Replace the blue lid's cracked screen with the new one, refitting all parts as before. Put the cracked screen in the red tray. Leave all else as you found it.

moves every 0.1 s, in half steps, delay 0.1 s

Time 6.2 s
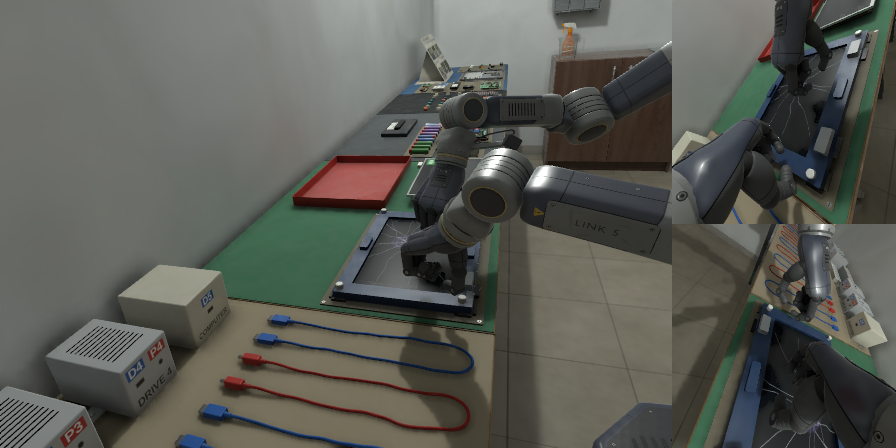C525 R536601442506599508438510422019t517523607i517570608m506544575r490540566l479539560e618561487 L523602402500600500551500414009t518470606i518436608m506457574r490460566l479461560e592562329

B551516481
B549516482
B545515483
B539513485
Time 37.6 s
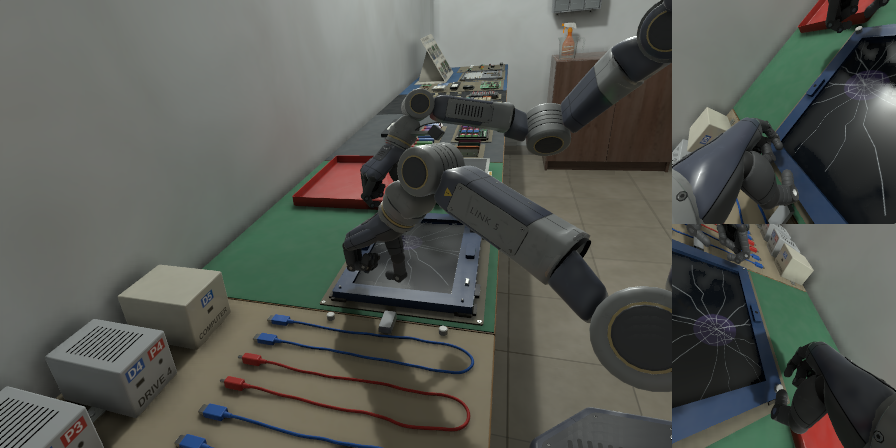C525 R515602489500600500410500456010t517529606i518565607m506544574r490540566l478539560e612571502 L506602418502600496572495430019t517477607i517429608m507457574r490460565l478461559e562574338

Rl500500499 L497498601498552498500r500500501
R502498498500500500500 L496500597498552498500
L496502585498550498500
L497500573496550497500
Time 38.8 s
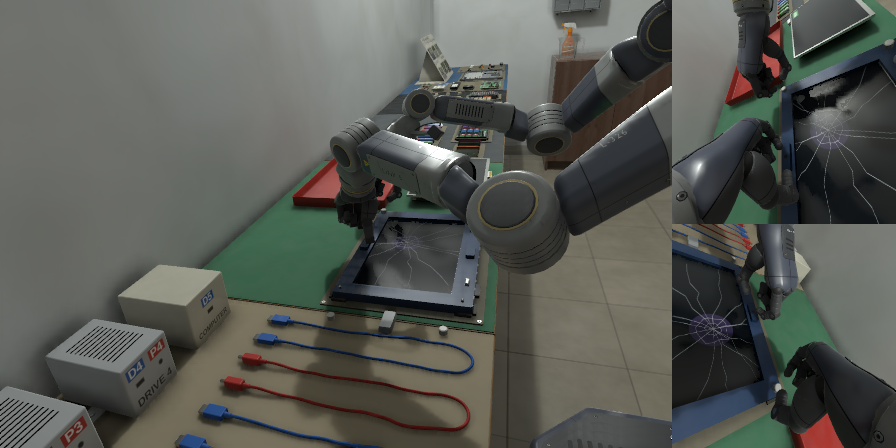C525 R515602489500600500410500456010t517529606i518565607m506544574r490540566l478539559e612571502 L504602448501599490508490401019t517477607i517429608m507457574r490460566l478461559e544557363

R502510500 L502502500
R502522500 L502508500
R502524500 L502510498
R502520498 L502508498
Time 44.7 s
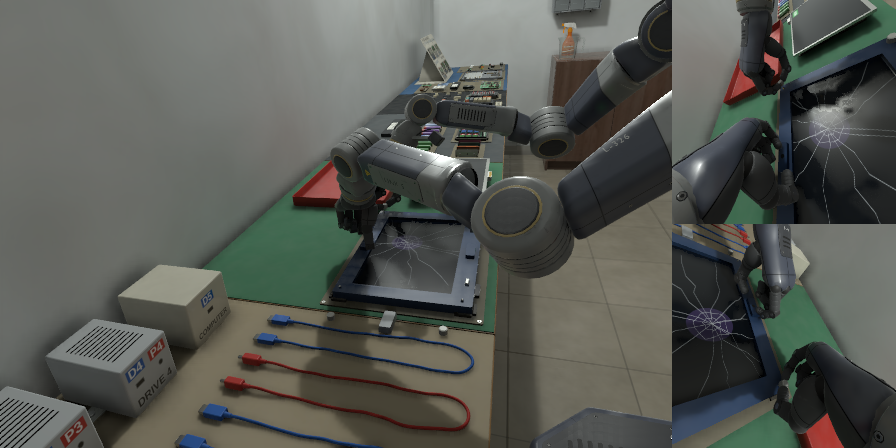C525 R519606492500600502406500465002t517534606i519557608m506546562r490543555l478542550e617575501 L504605449501600491508491401021t517476607i516425610m507457574r490460566l478461559e545559363

R554498526506540501500t502506498i501492495 L504502499i498492503
R547502523506540501500t501505498 Li499496502
R537508517506538501500i500493495 Li499498501
R526518511504528501500i501493496e526518482 Li499500501
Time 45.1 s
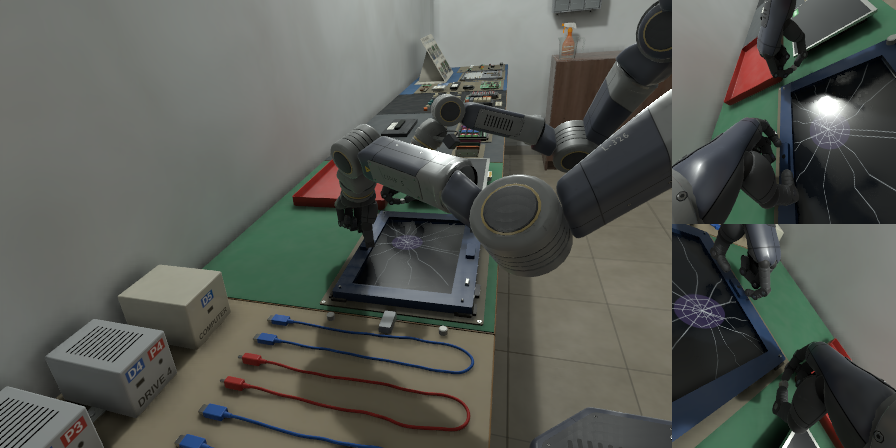C525 R529606497499600506400500494003t518534607i519557608m506546562r490543555l478542550e627582495 L504605449501600491508491401023t517477607i515421611m507457574r490460566l478461559e545559363

R513530506e516510489 Li500502500
R504532503502502498500i501494496 Li500504499
R502522498t501505499 Li500505499
R500510498 Li500505499
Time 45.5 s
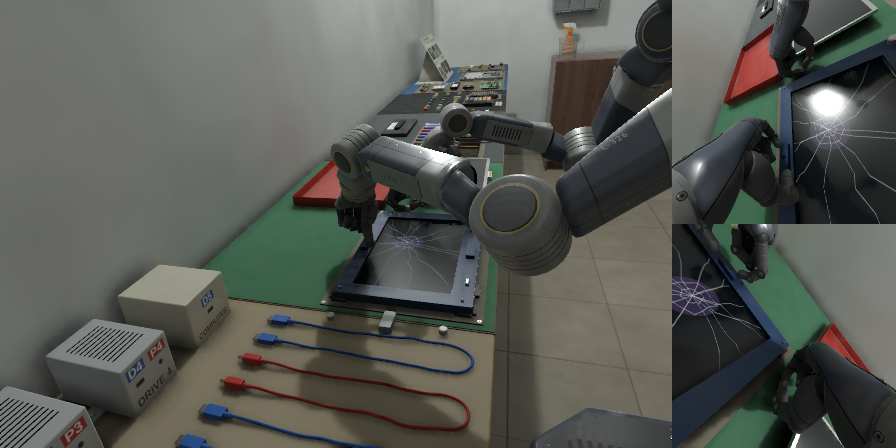C525 R530612498500600507400500500003t518534607i519557608m506546562r490543555l478542550e630584493 L504605449501600491508491401021t517477607i516424610m507457574r490460566l478461559e545558364

R502504498 Li500504499
R502502498t500503499i500496498m500499501r500500501l501499501 Li500503498
Ri500497498m500499503r500499502l501499502 Li500503498
Rm500499504r500499503l501499503
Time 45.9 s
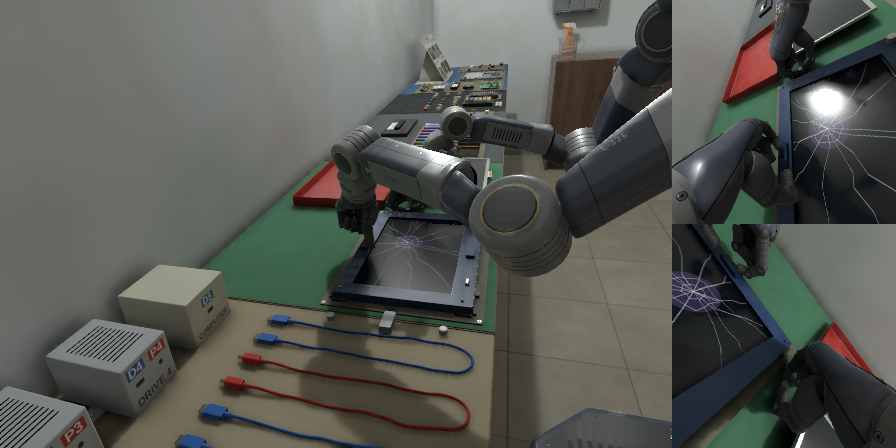C525 R530613498500600507400500499003t518533607i518557608m506545563r490543556l478541551e630584493 L504606449501599490508490401018t517476607i517429608m507457574r490460566l478461559e545559364

Rr500499503 Li500500499
Rm500500503l500499502
Li500499500
hold
R503498496
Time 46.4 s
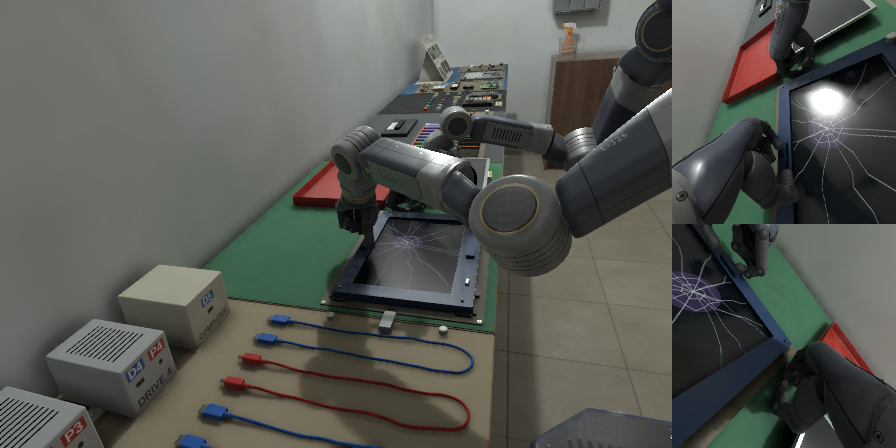C525 R530613498500600507400500499003t518533607i518557608m506544567r490542559l478540554e630584493 L504606449501599490508490401018t516476607i517429607m507457574r490460566l478461559e545559364

hold
hold
R502500498
hold
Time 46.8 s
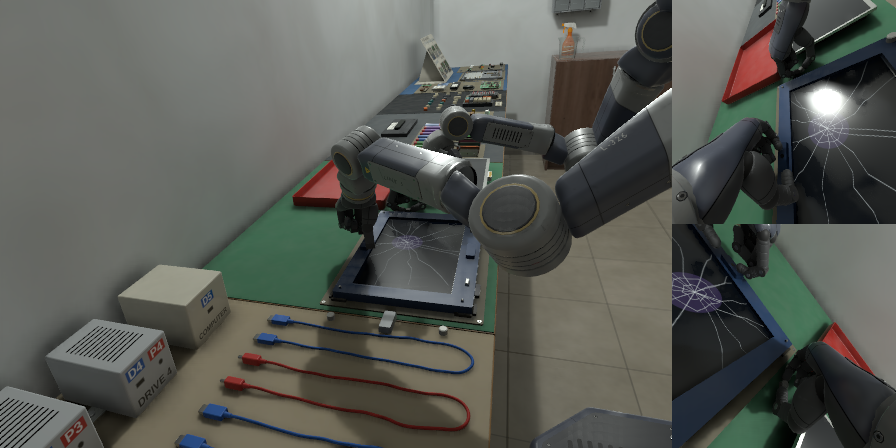C525 R531613498500600507400500499003t518533607i518557608m506544568r490542559l478540554e631585493 L504606449501599490508490401018t516476607i517429607m507457574r490460566l478461559e545559364

Rt500502499i500497499r500500501 L505498497
Rt500501500i500499500r500500501 L520486492
R502498498t500499500i500501500r500500499 L539478485
Rt500498500i500502500r500500499 L568482474e512520457
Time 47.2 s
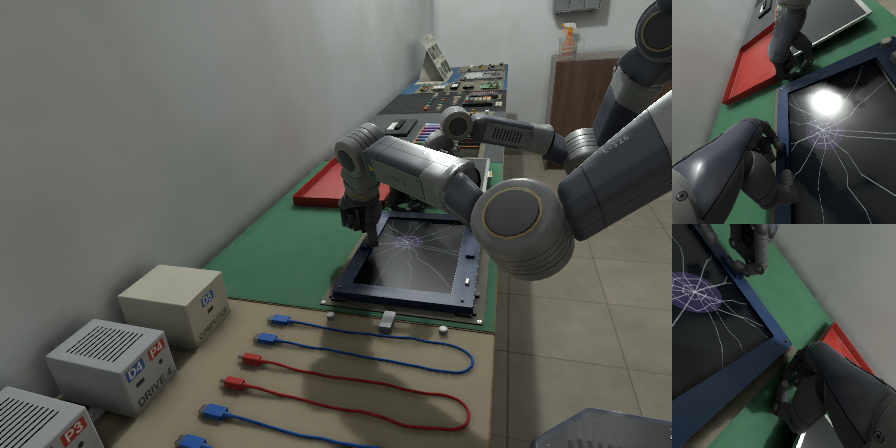C525 R531613498500600507400500499003t518533607i518557608m506544568r490542560l478540554e631585493 L507604448501599490508490401018t516476607i517429607m507457574r490460566l478461559e545559362

Rt500496500i500503499 L590494466e522532447
Rt500495501i499504500 L598500463
R500494498t500497500i499505500m500500502r500500502l500500502 L600500464
R500480500t500500499m500499505r500500503l501499503 L596498465
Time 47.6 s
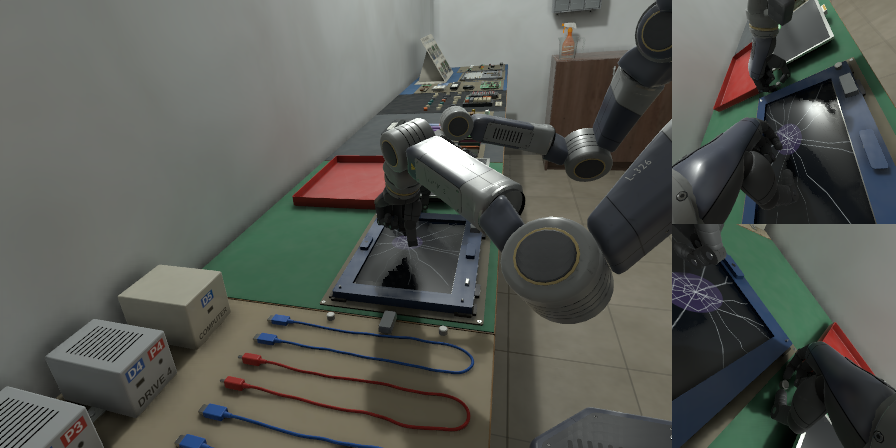C525 R531613498500600507400500499010t518528608i518561608m506544568r490542559l478540554e631585493 L526602441500600490508490401018t516476607i517429607m507457574r490460566l478461559e550566351

R500466500r500501503 L592500466
R502458498i500501500m500500504r500500502l501499503 L583500471e534524472
R507458495500498500500m500500502r500500502l500500502 L570500474
R531470477498492500500l500500502 L555500480
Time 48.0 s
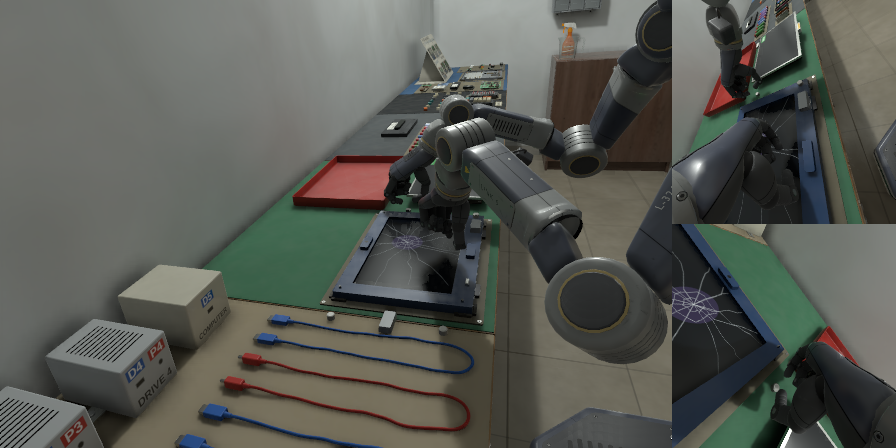C525 R531604497500600507400500499010t518529606i518565608m506544573r490542563l479539558e629583495 L546602434500600490508490401018t516476607i517429607m507457574r490460566l478461559e561575342

R555482457498484500500r500499501 L541500485
R571492444496478499500r500499501 L524500490
R578496441496476499500e551528457
R576500439496476499500r500499501e548526448 L502500498
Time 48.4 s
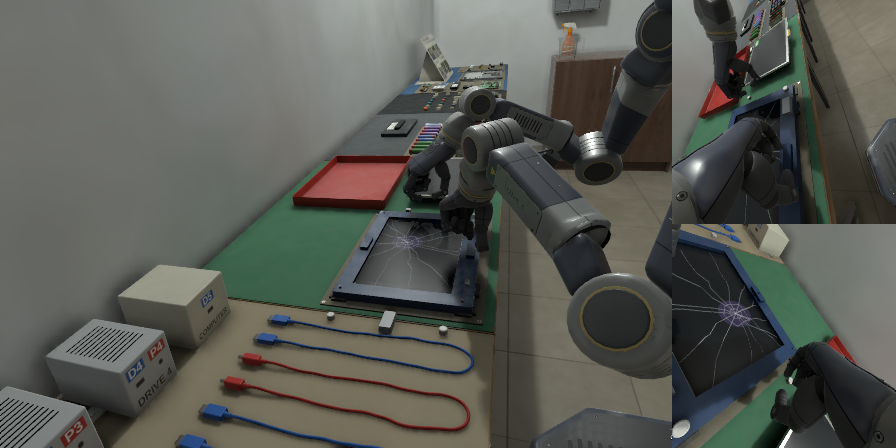C525 R543602488499600505401500486010t518529606i518565608m506543574r490541565l479539559e635586490 L552602432500599490508490401018t516476607i517429607m507457574r490460566l478461559e564577341

R572500442496476497500r500499501e542524441
R564500449496476497500e533520443
R557500458496476497500r500500501
R545500466496476497500
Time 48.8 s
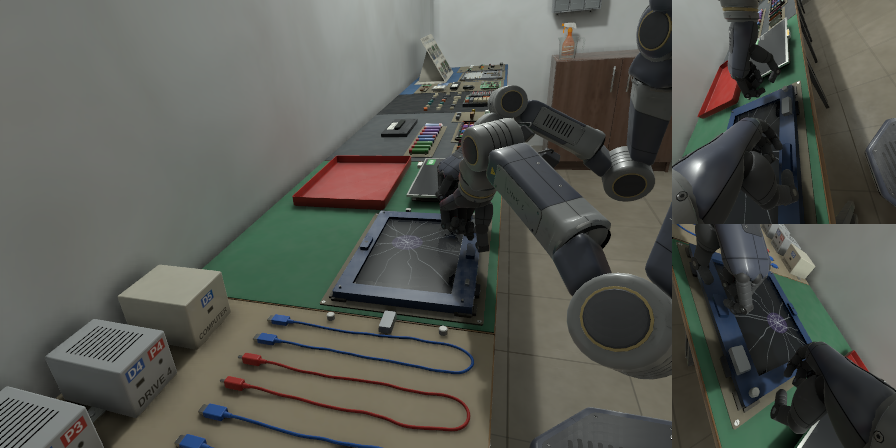C525 R558602477499600503405500469010t518529606i518565608m506543574r490540566l479539559e645592477 L552602432501599490508490401018t516476607i517429607m507457574r490460566l478461559e564577341

R533500474496478499500
R519500485496486499500
hold
hold
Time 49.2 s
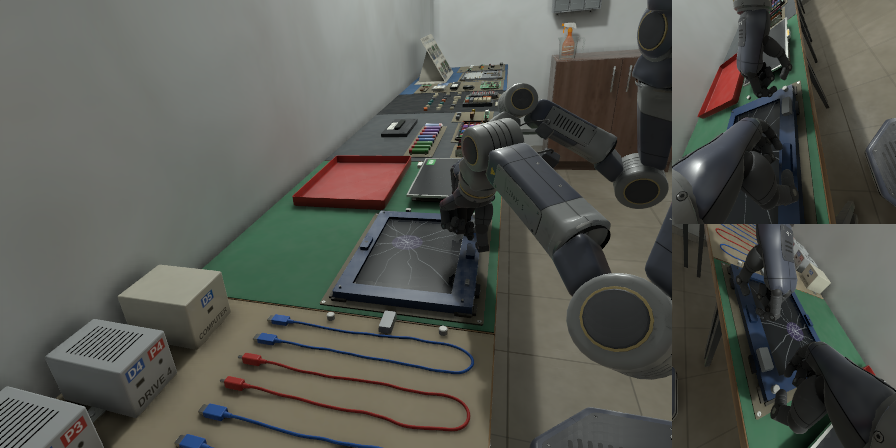C525 R563602472499600500410499457010t518529606i518565608m506543574r490540566l479539560e647593470 L552602432501599490508490401018t516476607i517429607m507457574r490460566l478461559e564577341

R502500500
hold
hold
R504514501 L502502500
R504526501 L502508500
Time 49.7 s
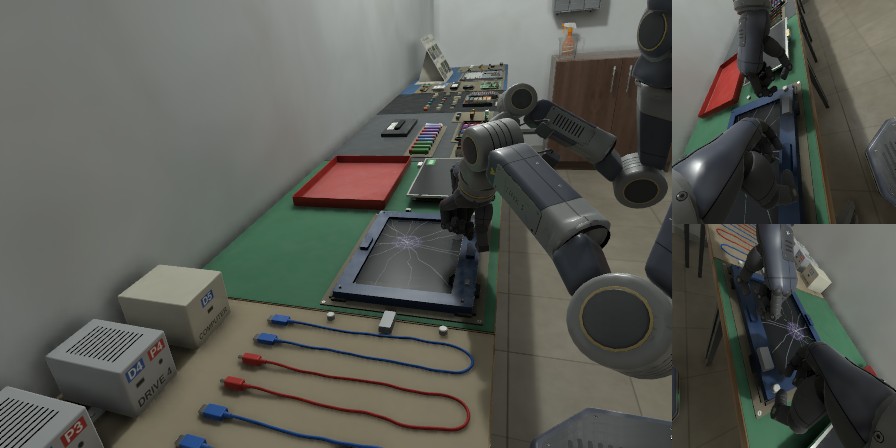C525 R564603472500600500410500457010t518529606i518565608m506543574r490540566l479539560e648594469 L552603432501599490508490401018t516476607i517429607m507457574r490460566l478461559e564577341

R504524501 L504510499
R502518498 L504508499
R502514500 L502508500
R502510500 L502508500
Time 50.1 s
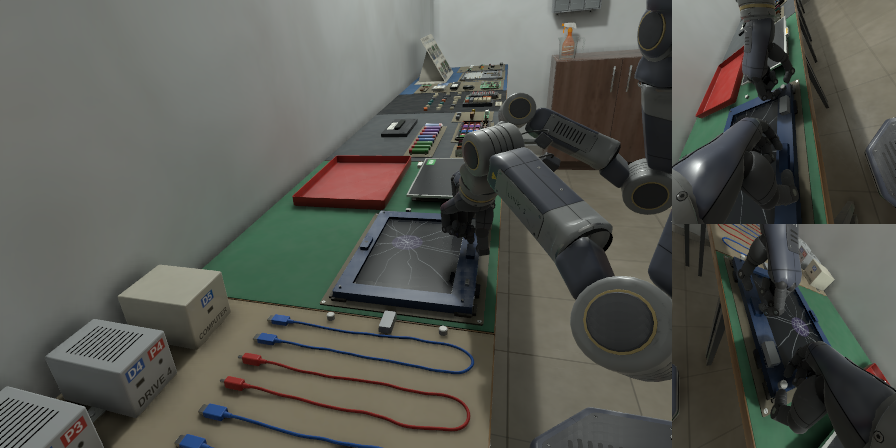C525 R564608472500600500410500457010t518529606i518565608m506543574r490540566l479539560e648594463 L552605432501599490508490401018t516476607i517429607m507457574r490460566l478461559e566578341

L502506500
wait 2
L502498498
Rt500504500i500496500
Rt500505500
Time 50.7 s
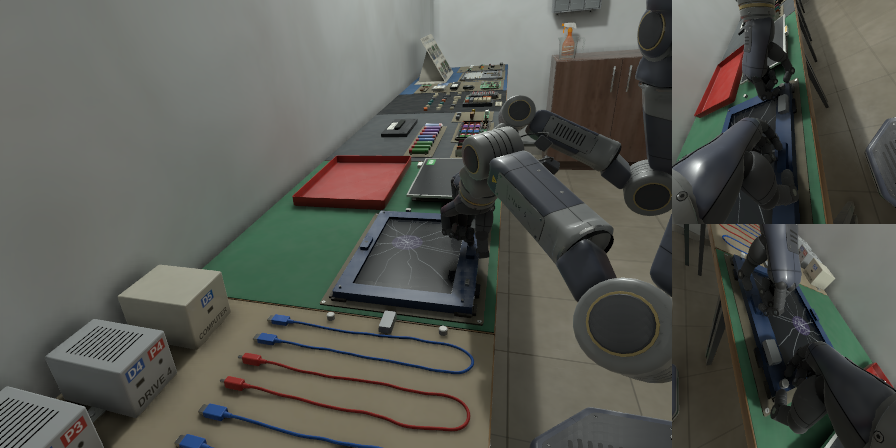C525 R564608473500600500410500457009t518530606i518564607m506543574r490540566l479539560e648594462 L552606432501599490508490401018t516476607i517429607m507457574r490460566l478461559e566579340

Ri501495500
Ri501495500
Rt500502500
Rt500498500i500499500
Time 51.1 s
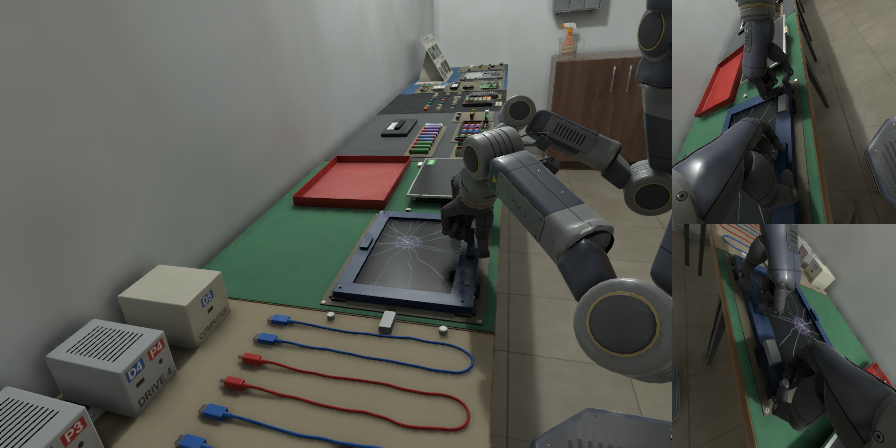C525 R564608472500600500410500457003t518533607i519559608m506543574r490540566l479539559e648594462 L552606432501599490508490401018t516476607i517429607m507457574r490460566l478461559e566579340

Rt500502498i500497498m500500499r500500498l500500499
Rt501506496i501493496m500500497r500500497l501500497
hold
Rt500503499i501494498m500500497r500500497l501501497 L502502500
Rt500503499m500500497r500500497l501500497 L502506500
R502498500t500504499m500500497r500500497 L502510498
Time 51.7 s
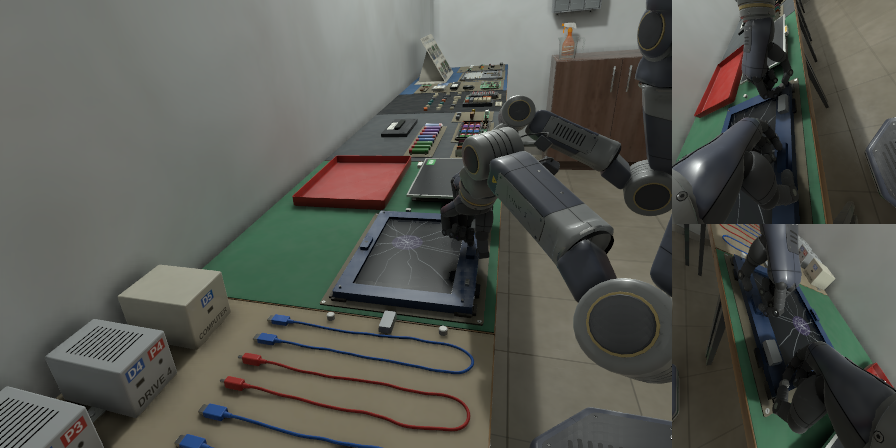C525 R564608472500600500410500457002t518534606i518558607m507543570r490540562l479540556e648594462 L552606432501599490508490401018t516476607i517430607m507457574r490460566l478461559e566579341

R502496500t500506498i501493497m500500497r500500497l500500498 L502512498
R502496500t500507497i501492496m500500497r500500497l500500498 L502514498
R502494500i502491495m500500497l500500498 L502516498i499499503
R502494500t501508496i502490494m500500497r500501498l500501498 L503516496
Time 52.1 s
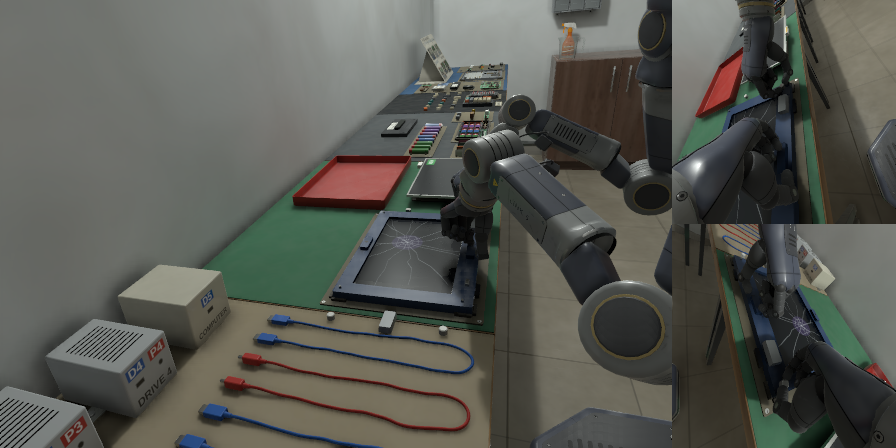C525 R564608472500600500410500457001t518535606i518558608m507544566r491540558l479539553e648594463 L552607433500600492508492401017t516476607i517431605m507457574r490460566l478461559e567579340

R502494500
Rt500509495i502488493m500501498 Li499496505
Rr499501499l500501499
R502494500m500501499 Li498495506
Rr499501499
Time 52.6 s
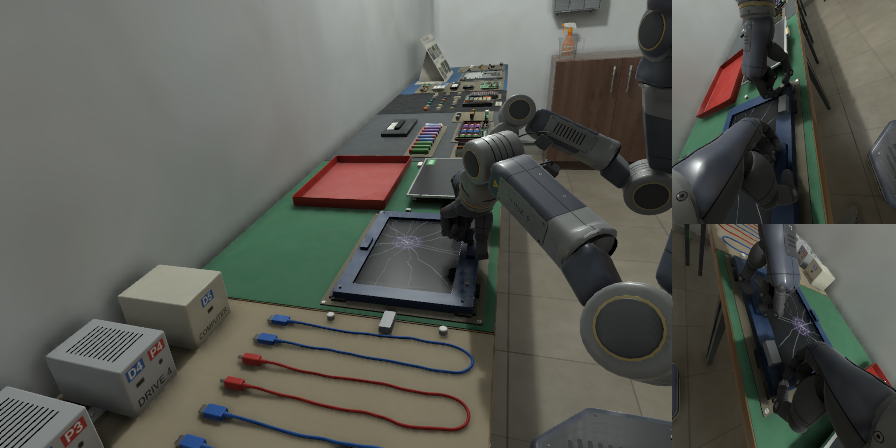C525 R564608472500600500410500457001t518535606i518558609m507545563r490541557l479541551e648594463 L552606433500600492508492401017t516476607i517432605m507457574r490460566l478461559e568579340

Rt501511494i503487491r500502499 Li498494506
Rt502516491i504483488 L503518494
Ri504482488 L503520494i498493506
Rt502517490i504481487
L503522496i498493506
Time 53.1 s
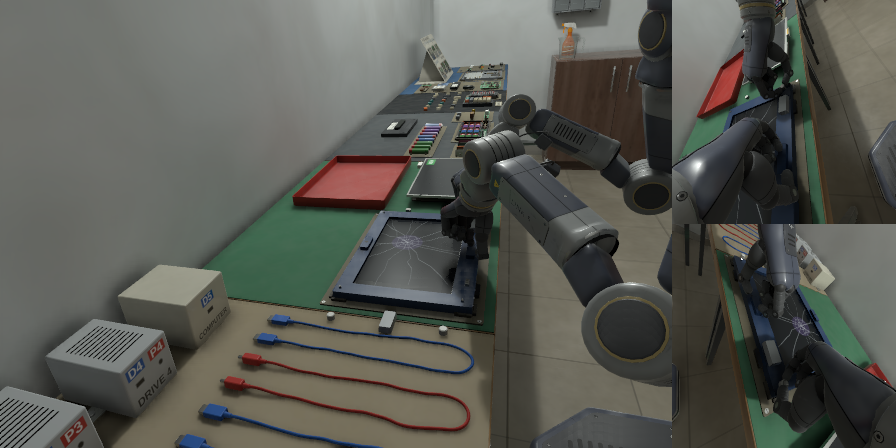C525 R564608472500600500410500457001t518535606i518558609m507545563r490543556l478541551e648594463 L552606433500600493508493401017t516476607i517431606m507457574r490460566l478461559e568580340

L503524496i498492506
Ri504481486
R502492500 Li498490507
R502488500
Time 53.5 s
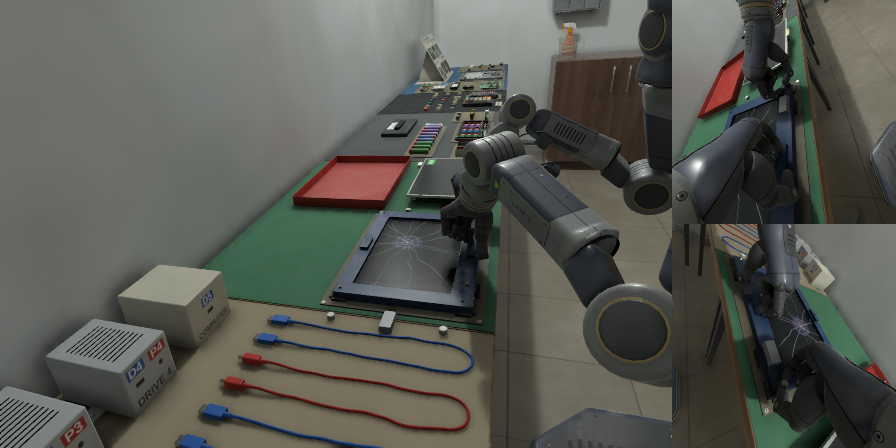C525 R564608472500600500410500457001t518535606i519558609m507545563r490543556l478541551e648594463 L552606433500600493508493401017t516476607i517432606m507457574r490460566l478461559e568580340

Li498489507
R500498500
Li498489507
Li497488507
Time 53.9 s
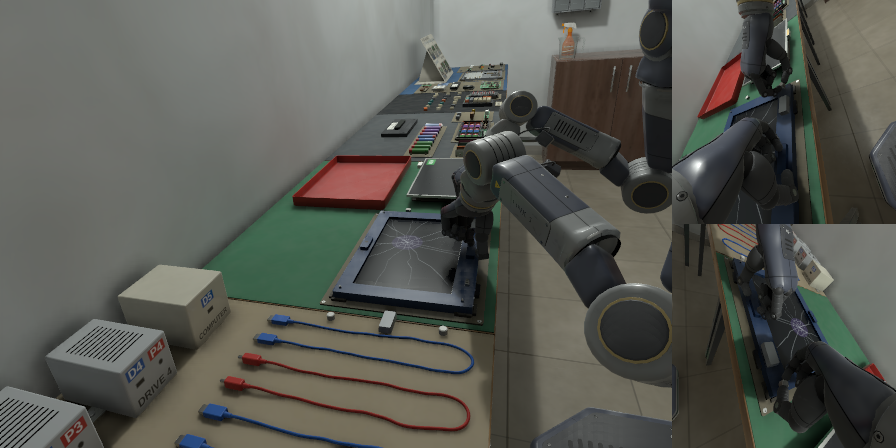C525 R564606472500600500410500457001t517535606i518558609m507545563r490543556l478541551e648594465 L552606433500600493508493401017t516476607i517432607m507457574r490460566l478461559e568580340

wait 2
R500500502 Li497487507
hold
R498500502
L501526496i497486507
hold
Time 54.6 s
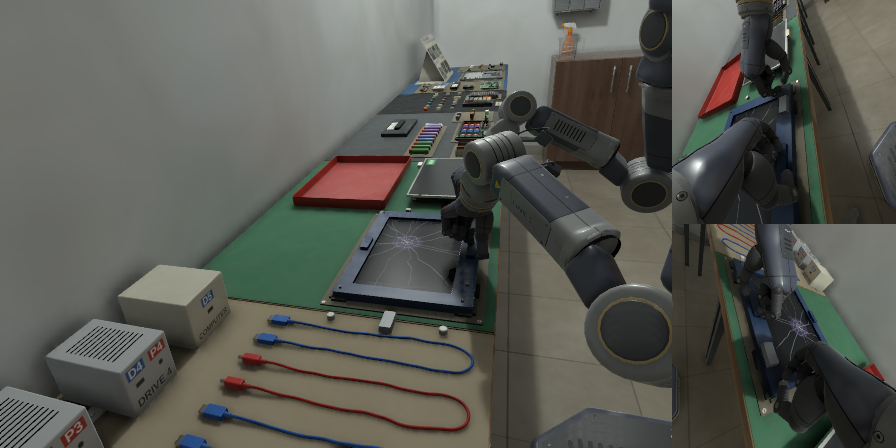C525 R564606473500600500410500457001t517535606i518558609m507545563r490543556l478541551e648594466 L552606433500600494508494401018t516476607i517431607m507457574r490460566l478461559e568580340

hold
R500498500t502513493i504484489 L503518496
R499496504500502500500t501510495i503486491 L503510496i497486506
R500496524502516500500t501508496i503488492 L502504498
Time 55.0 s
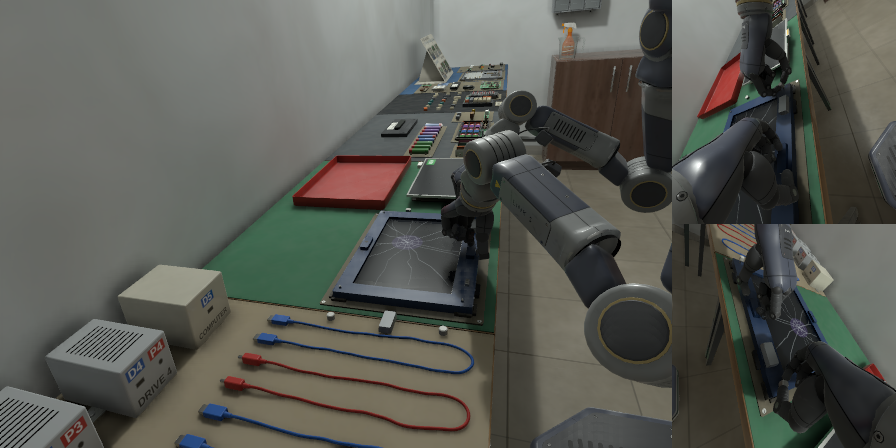C525 R564606473500600500409500458001t517535607i518558609m507545563r490543556l478541551e648594466 L552606432501600492508492401018t516476607i517429608m507457574r490460566l478461559e568580340

R498500544506530501500t501507497i502490493 L500500500i498487505
R499500549506538501500t501506497 L502500500
R500500543506540501500t502506498i498492495 Li499492503
R500506535508538501500t502506498i501493495 Li499494502
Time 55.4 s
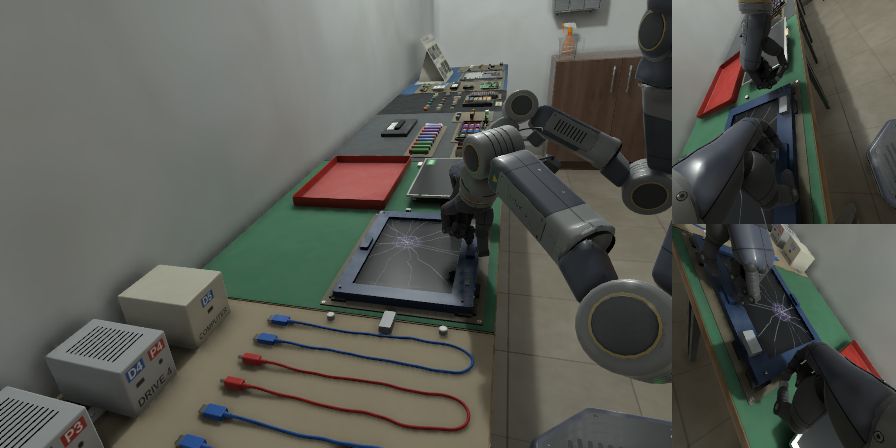C525 R563606481499600503402500479002t517534607i518557608m507545563r490543556l478541551e648594464 L552605432501600491508491401022t516477607i516423611m507457574r490460566l478461559e566579340

R499514526506534501500 Li499496501
R501524516504520501500t501506498 Li500498501
R501532506i501494496 Li500499500
R502526502t500505498 Li500501500
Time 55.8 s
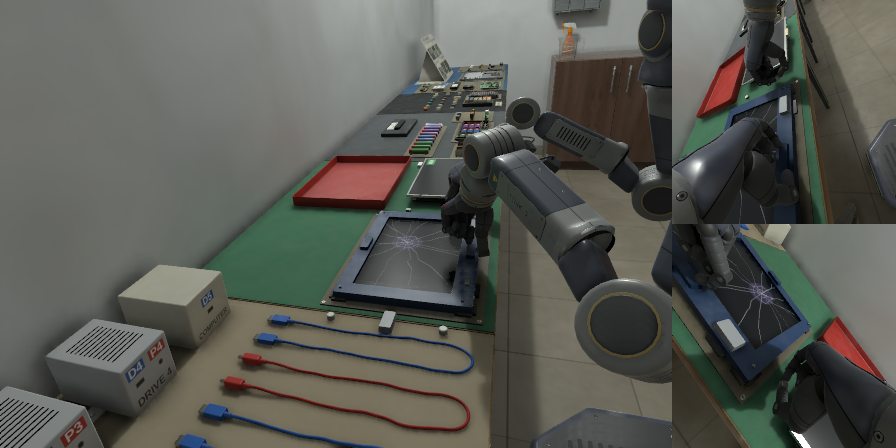C525 R563611487500600507400500499002t518533607i519556608m507545563r490543556l478541551e648594453 L552605432501600491508491401022t517477607i516423610m507457574r490460566l478461559e566579341

R502516500i501494497 Li500502500
R500508498 Li500503499
R500504500t501505498 Li501504499
Li501504499
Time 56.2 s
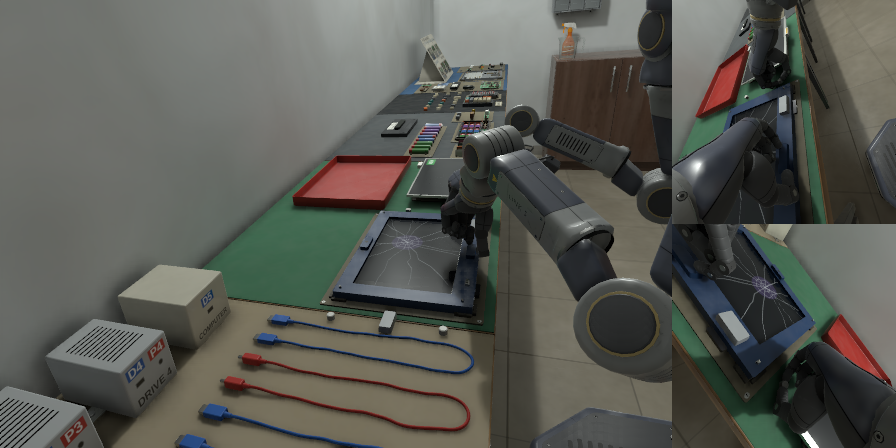C525 R563613487500600507400500498002t517533607i519557608m507545563r490543556l478541551e648594451 L552605432501600490508490401020t517477607i516425609m507457574r490460566l478461559e566579341

L500502498
R502500498 Li500502499
Li500502499
Rt501504499i501496498
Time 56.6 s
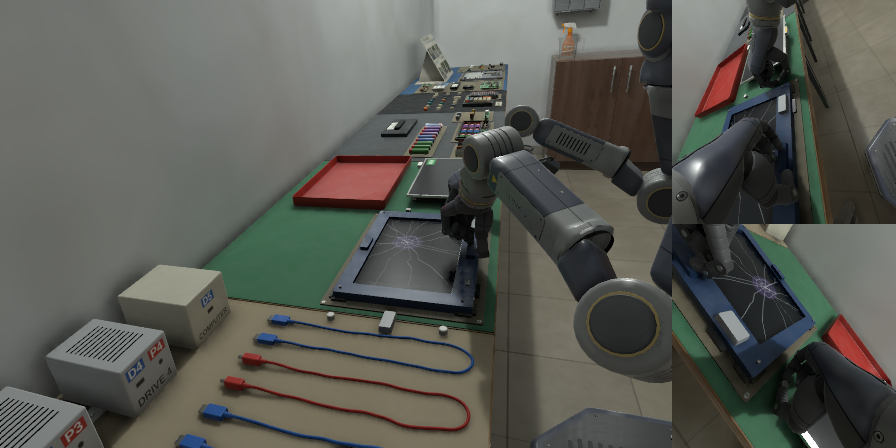C525 R563613487500600507400500498002t518533607i518557608m507545563r490543556l478541551e648594451 L552606432501599490508490401018t517476607i517429608m507457574r490460566l478461559e566579341

Rt500501499i500498499
Rt500499500i500501500 Li500499500
Rt500498500i500502500 Li500499500
Rt500496500i500503500
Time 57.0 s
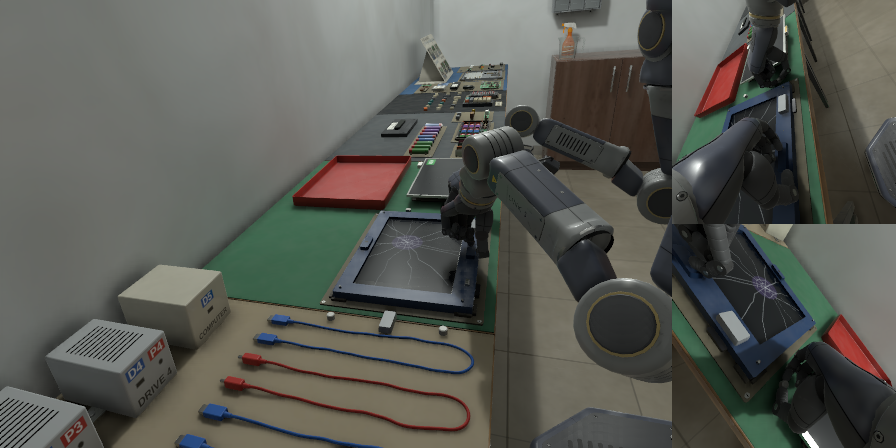C525 R563613487500600507400500498004t518533607i518558608m507545563r490543556l478541551e648594451 L552606432501599490508490401018t516476607i517430608m507457574r490460566l478461559e566579341

Rt500495500i500504500
Rt499492501i498511500m500499505r500498503l500500503
Rt499496500i498512500m500498507r500497504l500499503
Ri498511499m500499509r500499505l501498506
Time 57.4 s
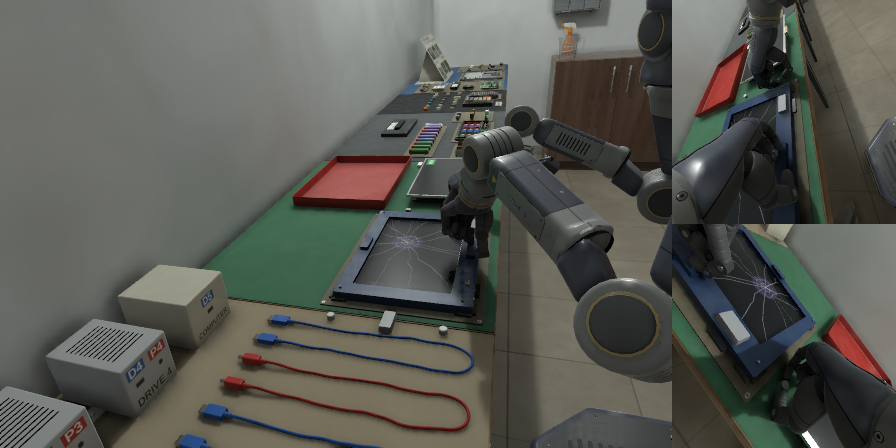C525 R563613487500600507400500498014t517526607i518565608m507544565r490542558l478541552e648594451 L552606432501599490508490401018t516476607i517429608m507457574r490460566l478461559e566579341

Rt500500499r500499503l500499504
Ri500501500m500501504l500500503
Ri500497501r500500502l500500502
Ri500496501r500500502
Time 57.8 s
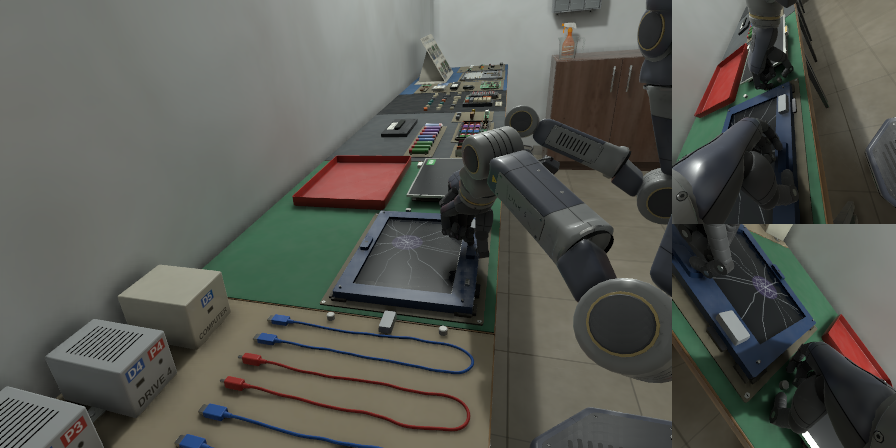C525 R563613487500600507400500498018t517525606i517573607m507544573r490540562l478540557e648594451 L552606432501599490508490401018t516476607i517429608m507457574r490460566l478461559e566579341

Ri500496500r500500502
R502496500i500497500r500500502l500500501
R502482500r500500502
R502468498m500500501r500500502
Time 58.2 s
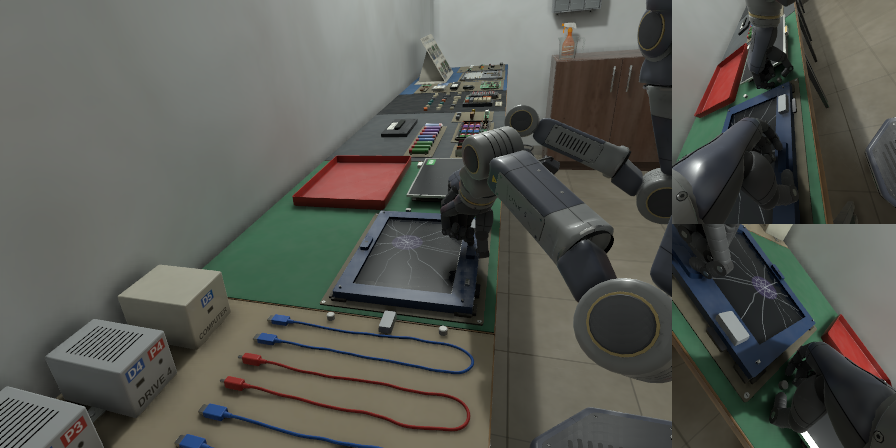C525 R563612487500600507400500498016t517525606i517568608m507544574r490540564l478540559e648594451 L552606432501599490508490401018t516476607i517429608m507457574r490460566l478461559e566579341

R502462498i500501500
R501462494500502500500i500501500l501499501
R499470473498508500500
R496478446498514502500
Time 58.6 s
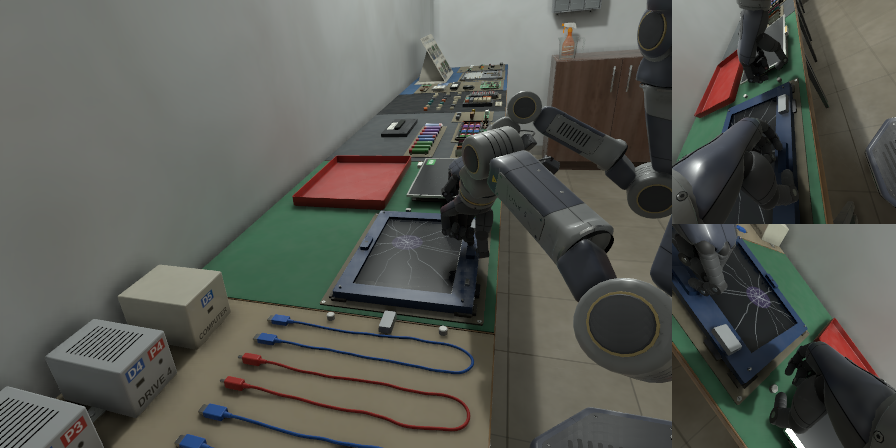C525 R563604484500600507400500501016t517525606i517569608m507544574r490540566l479539560e648594460 L552606432501599490508490401018t516476607i517429608m507457574r490460566l478461559e566579341

R493488428496520501500
R494496422496524501500
R495498428496524501500
R495498438496524501500e505498487
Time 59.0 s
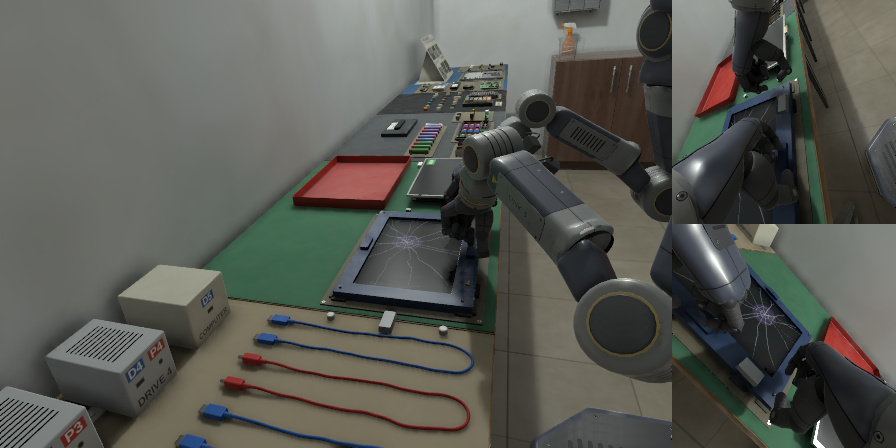C525 R561602468500600504402499517016t517525606i517569608m507544574r490540566l479539560e650594452 L552606432501599490508490401018t516476607i517429608m507457574r490460566l478461559e566579341

R497500453494526501500
R498502465494524501500
R500500480498514502500
hold
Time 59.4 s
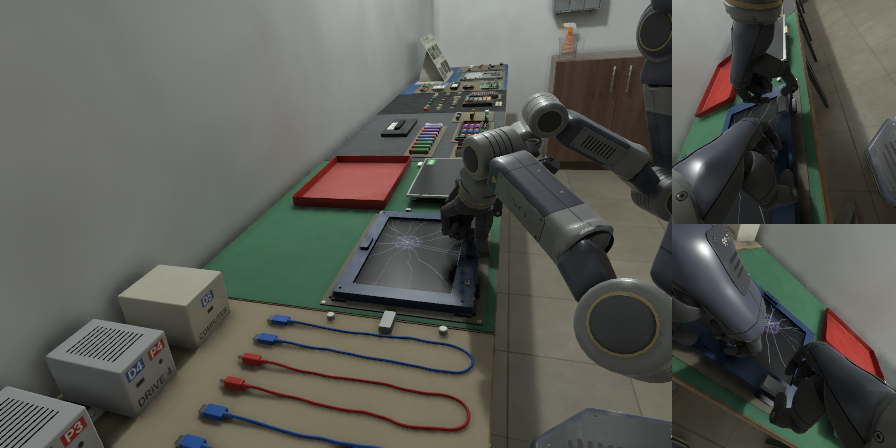C525 R560602461500600500405500532016t517525606i517569608m507544574r490540566l479539560e650594453 L552606432501599490508490401018t516476607i517429608m507457574r490460566l478461559e566579341

R502500498
hold
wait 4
R504498499
hold
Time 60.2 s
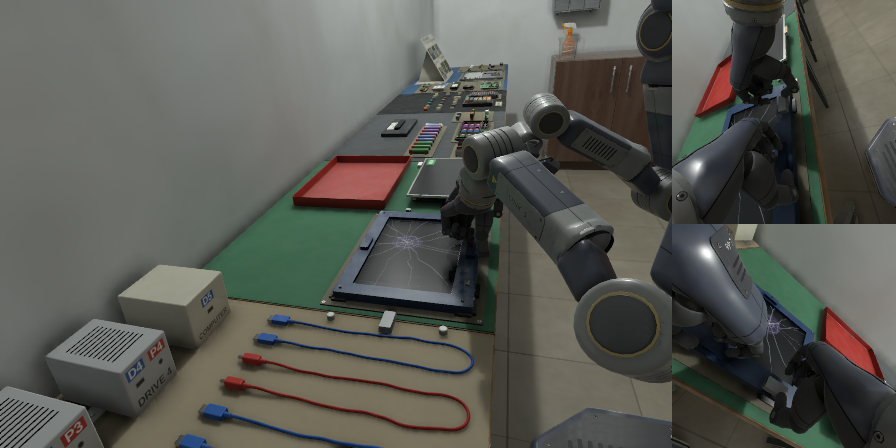C525 R560602460499600500406499533016t517525606i517569608m507544574r490540566l479539560e650594453 L552606432501599490508490401018t516476607i517429608m507457574r490460566l478461559e566579341

hold
hold
R502512500498500500500 L500500500500508500500
R504524501 L500498500500516500500
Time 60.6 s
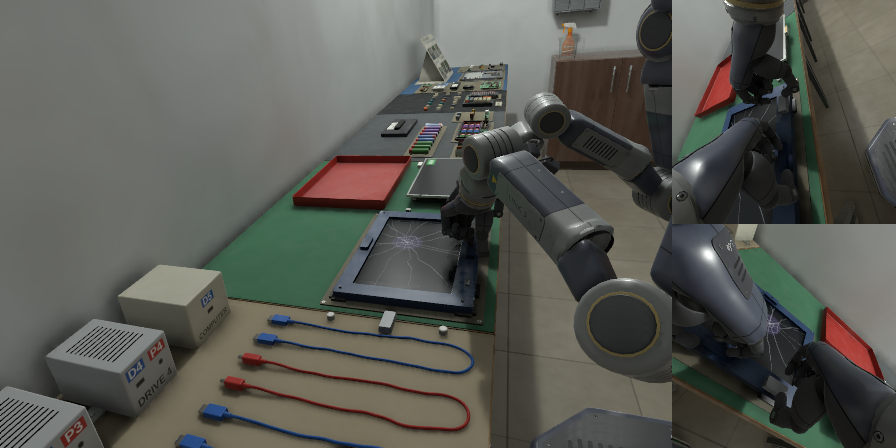C525 R560603460500600500406500533016t517525606i517569608m507544574r490540566l479539560e651594450 L552606432501599490506490401018t516476607i517429608m507457574r490460566l478461559e566578341

R504526499500500500500 L498498500500518500500
R504520499 L498500500500518500500
R502512498 L500500500500518500500e482486499
R502506500e503498486 L500498502500518500500
